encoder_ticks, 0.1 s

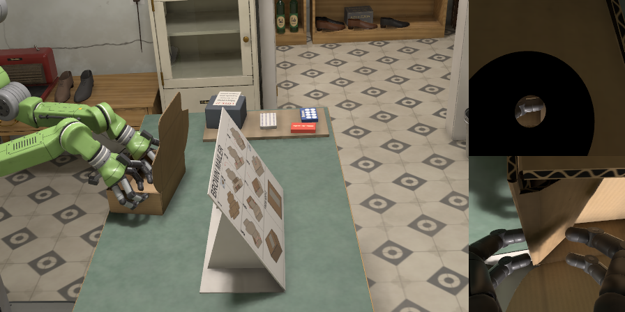R joints -15 -33 59 76 15 -74 -48, 548 -91 53, 63 8 -77, 4 99 14, 41, tips 18 -28 130, 18 28 129, -18 31 131, -18 -29 131. L joints -16 -30 56 65 -3 -55 -54, 581 114 18, 73 2 -68, 0 100 3, 8, tips 19 14 131, 18 -10 128, -18 -11 129, -18 13 130. Torso joints 771. Base. Camera 928 -1497 949, -8 87 -49, 100 6 -6
1873,1677,2714,2910,2218,1210,1501,41,18,-28,130,18,28,129,-18,31,131,-18,-29,131,1871,1709,2685,2791,2019,1425,1430,8,19,14,131,18,-10,128,-18,-11,129,-18,13,130,771,0,0,2048

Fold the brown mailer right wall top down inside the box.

1806,1686,2669,2903,2027,1263,1620,42,18,-30,131,18,28,130,-18,32,131,-18,-30,131,1874,1707,2672,2792,2009,1457,1426,3,19,10,129,18,-9,129,-18,-8,128,-18,12,130,771,0,0,2048
